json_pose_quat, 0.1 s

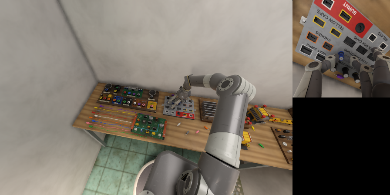R 681 168 51, -3 3 -100, -71 70 4, 9, tips 0 -17 175, 30 99 175, 0 15 177, -30 108 170. Base. Head 26 53. Camera 6 189 930, 53 26 -80, 44 -90 0
{"arm": {"position": [0.681, 0.168, 0.051], "rotation": [0.007, 0.387, -0.922, -0.017], "gripper": 0.009, "thumb": [0.000, -0.017, 0.175], "index": [0.030, 0.099, 0.175], "middle": [0.000, 0.015, 0.177], "ring": [-0.030, 0.108, 0.170]}, "base": [0.000, 0.000, 0.000], "head": [0.457, 0.934]}

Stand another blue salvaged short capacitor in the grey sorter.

{"arm": {"position": [0.680, 0.169, 0.047], "rotation": [0.007, 0.387, -0.922, -0.021], "gripper": 0.000, "thumb": [0.000, 0.009, 0.162], "index": [0.030, 0.098, 0.175], "middle": [0.000, -0.023, 0.155]}, "head": [0.454, 0.934]}
